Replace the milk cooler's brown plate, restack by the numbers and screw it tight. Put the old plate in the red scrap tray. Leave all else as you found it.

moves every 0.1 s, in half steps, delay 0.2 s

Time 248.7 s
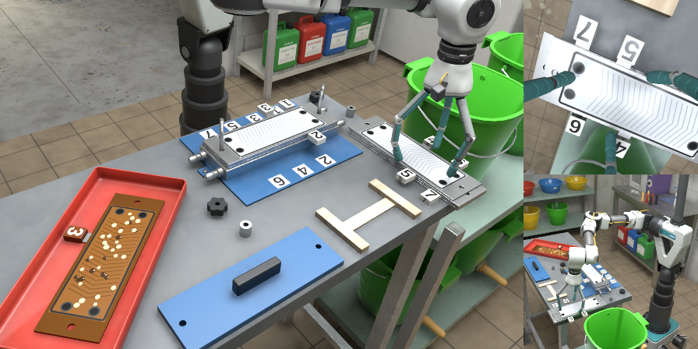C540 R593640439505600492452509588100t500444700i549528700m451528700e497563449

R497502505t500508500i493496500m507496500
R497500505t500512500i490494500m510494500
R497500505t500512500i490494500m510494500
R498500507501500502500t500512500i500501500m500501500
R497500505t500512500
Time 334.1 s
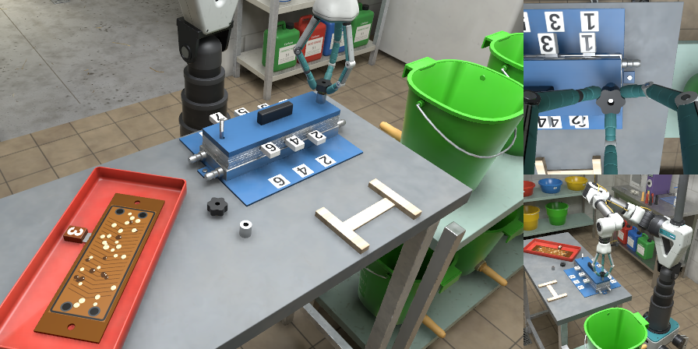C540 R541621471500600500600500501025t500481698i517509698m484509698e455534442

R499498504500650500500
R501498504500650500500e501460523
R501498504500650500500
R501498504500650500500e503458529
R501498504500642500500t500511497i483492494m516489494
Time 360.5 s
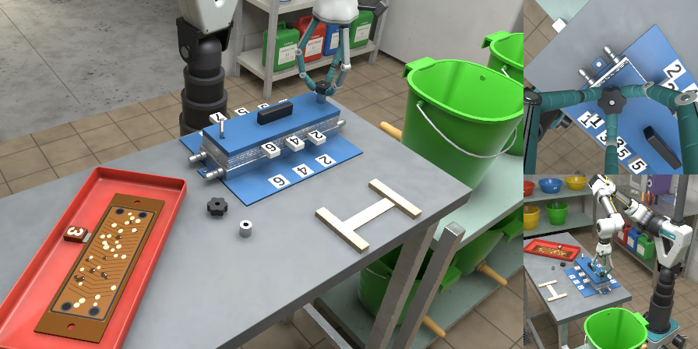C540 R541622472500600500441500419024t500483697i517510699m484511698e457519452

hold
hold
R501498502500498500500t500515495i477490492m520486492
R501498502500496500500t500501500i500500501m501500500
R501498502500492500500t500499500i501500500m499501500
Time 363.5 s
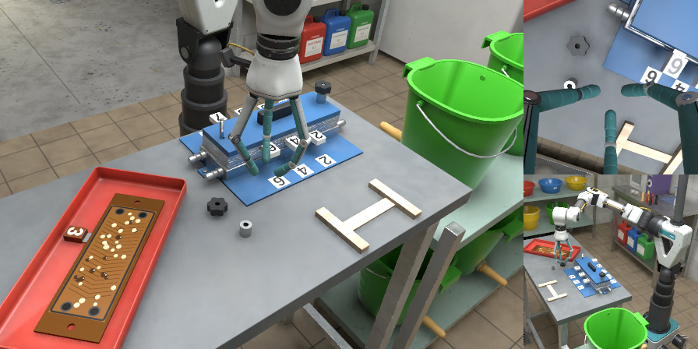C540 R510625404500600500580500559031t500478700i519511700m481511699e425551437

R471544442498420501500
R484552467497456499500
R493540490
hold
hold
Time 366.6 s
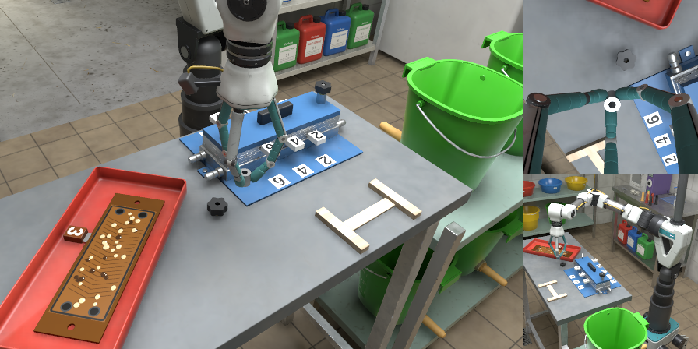C540 R502623399501600500532500595013t500489699i512507699m487508699e417554438

R463460623
R463464623
R467478609t500510497m516491494
R475502581
R485518551
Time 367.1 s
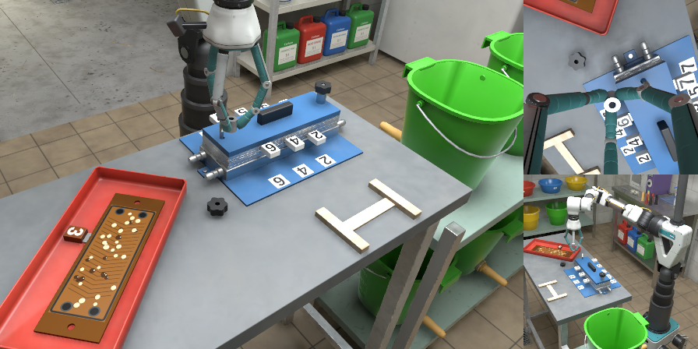C540 R495614423500600499532501595013t500489698i511507699m487508699e406554442

R493518525
hold
hold
hold
hold
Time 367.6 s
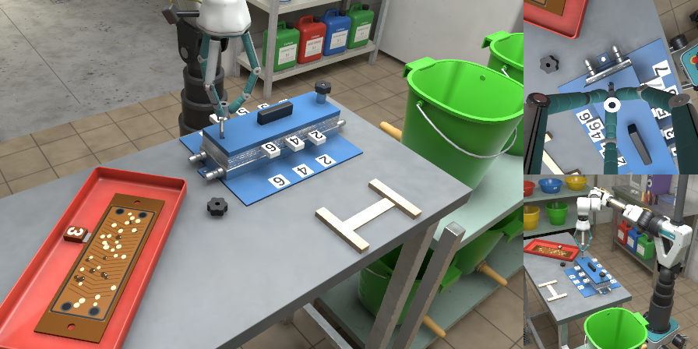C540 R491615433500600500532500595013t500489699i511507699m487508699e401557444

R496496501i485494494m517490493
R493496498
hold
hold
hold
hold
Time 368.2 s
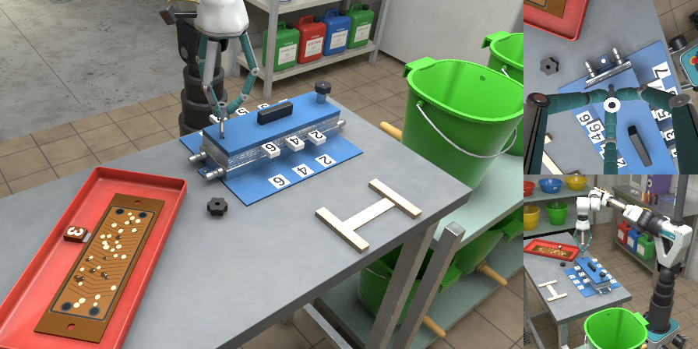C540 R490615433500600500532500595013t500489699i511507699m486508699e401557444

R501498504
R501502504
R501508504
R499510504
R499512503
R499512503
R501512502t499509497m518491493
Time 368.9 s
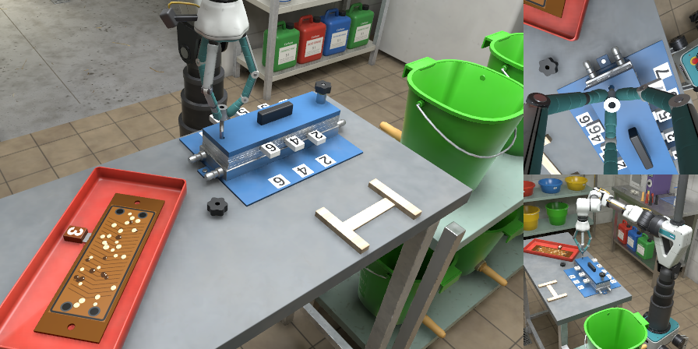C540 R490617433500600500532500595013t500489699i511507699m486508699e401558444

R501512504
R501512504
R499512504
R499512503
R499512503
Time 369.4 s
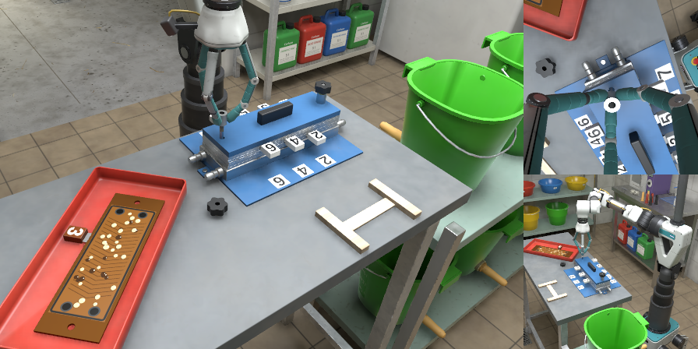C540 R490620433500600500532500595013t500489699i511507699m487508699e401559444

R499512503
R501512504
R501512504
R501512504
R499512503
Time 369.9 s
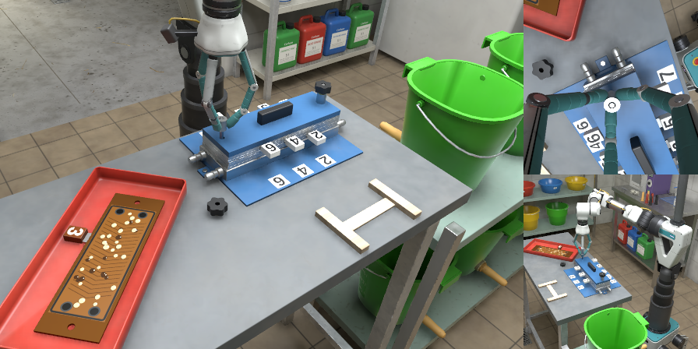C540 R490623433500600500532500595013t500489699i511507699m487508699e400560444

R499512503
R499512503
R499512504
R501510504t500504499i493497498m509495497
Rt500501500i500500501m500500501
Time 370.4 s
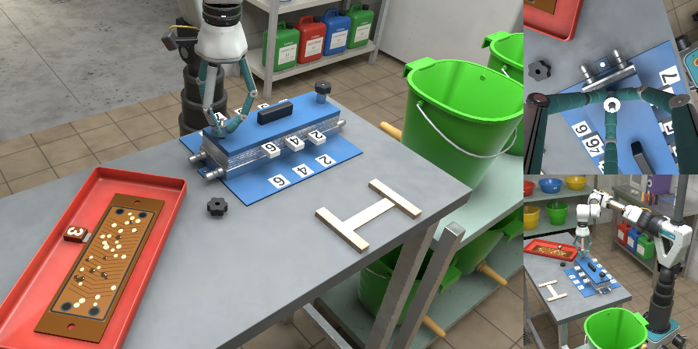C540 R490626433500600500532500595013t500489699i511507699m487508699e400561444

R501500502t500499500i501501500m499501500
Rt500498500i501501500m499501500
Rt500498500i501501499m499501499
Rt500497500i502501500m498501500
Rt500493500i505503500m495503500
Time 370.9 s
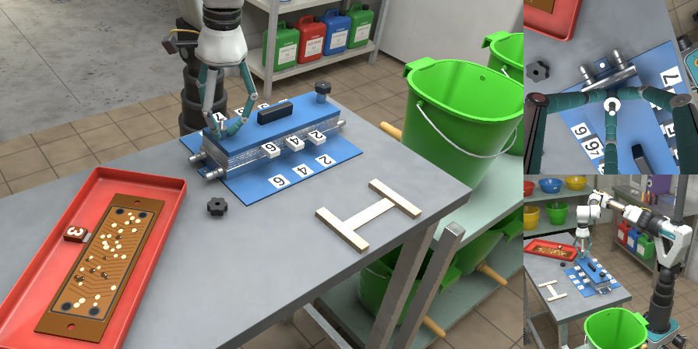C540 R490627433500600500532500595018t500487699i513508699m484509700e400562444

Rt500493500i505502500m496502500
Rt500494500m498501500
hold
Ri501500500m501499500
hold
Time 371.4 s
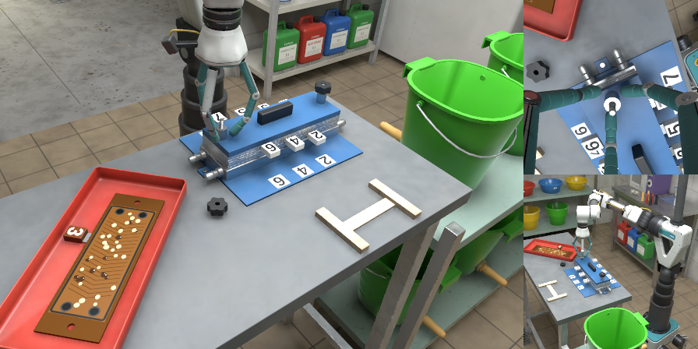C540 R490627433500600500532500595031t500479699i518511699m480512700e400562444

hold
R499466504t500494500i505503500m495503500e495490504
R500436500500496500500e499476504
R502416485500478500500
R502422466500452500500
R503452442500422500500
R503484424500396500500
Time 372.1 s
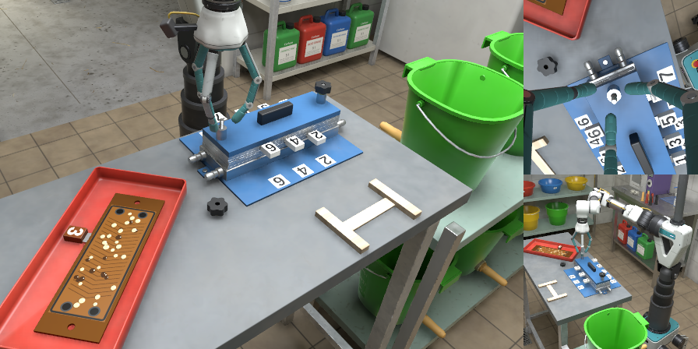C540 R490618432500600500526500597042t500472699i523513699m476514700e400558444

R504508413500382500500
R505518408500374500500e518508490
R503526415497372499500e520508490
R501536424497376499500e518510490
R501562437497402499500e510516493
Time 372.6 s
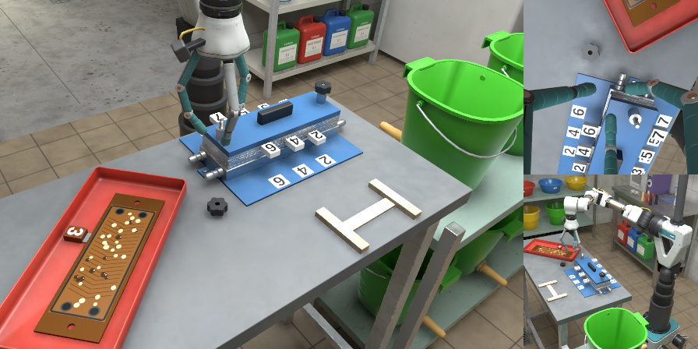C540 R491617415500600501453499588042t500472699i523514699m476514700e404558442

R502584445497434499500
R501592464498466501500
R500582481498484501500
R501552496
hold
